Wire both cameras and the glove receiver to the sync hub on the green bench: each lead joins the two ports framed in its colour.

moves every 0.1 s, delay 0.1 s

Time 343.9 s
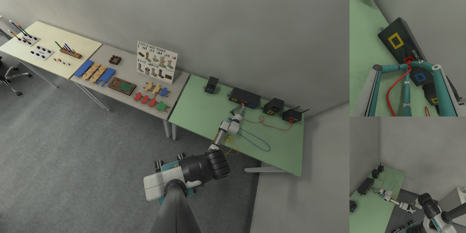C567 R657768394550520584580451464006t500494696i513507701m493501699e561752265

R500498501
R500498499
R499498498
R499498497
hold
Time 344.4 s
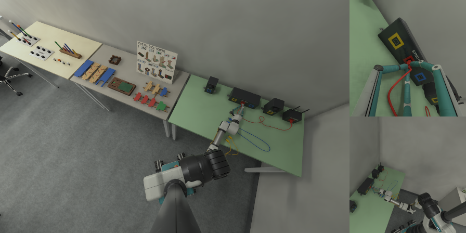C567 R656768393550519584580452463006t500495697i514507701m493502699e559752263

hold
hold
hold
hold
R499498499t500493502i497499498m496504501
Rt500488502i501502498m491507501
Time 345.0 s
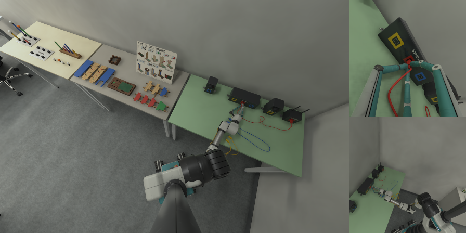C567 R655768392550518584579451463006t500494698i514507701m494502699e557752263

Rt500488502i502503498m491507501
Rm494504500
R499499498i501501500m498501500
R498498497
R497497495
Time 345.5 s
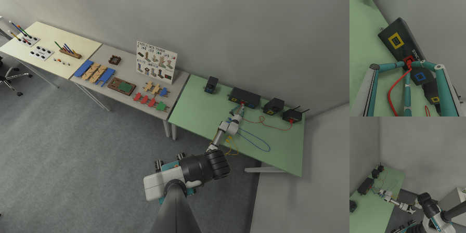C567 R655768392551518584579451463024t500482700i515509699m484509700e557752263

R495496493
R493493488499500501500
R489488482497500502500
R483478472493500504500e499500471
R477470463489500506500e501499463
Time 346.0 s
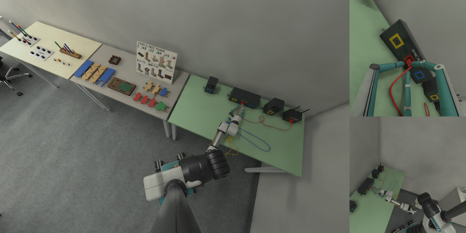C567 R653767389550520584580452464024t500482700i515509699m484509700e555752259

R477468462488500507500e505498465
R481471468489500507500e507497474
R486480479492499505500
R491487486495499503500
hold
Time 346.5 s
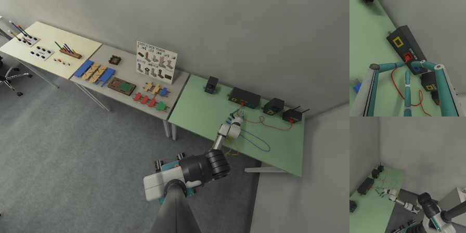C567 R645758376548536580584454470024t500482700i515509699m484509700e556752248

R498495496499500501500
hold
hold
hold
hold
